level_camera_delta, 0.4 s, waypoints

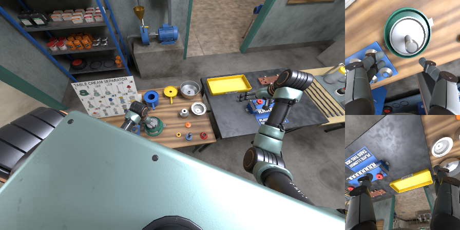R 447 538 355, 7 96 26, -96 0 28, 126, tips 0 -75 146, 12 74 147, -12 74 147. L -176 748 297, -1 100 1, 93 2 -36, 74, tips 0 45 146, 12 -46 147, -12 -46 147. Base. Camera 871, 0 89 45, 100 0 0

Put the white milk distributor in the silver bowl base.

R499499499500500499500m500500500 L425498445500500500477t500492500i500517500m500518500 B499500500
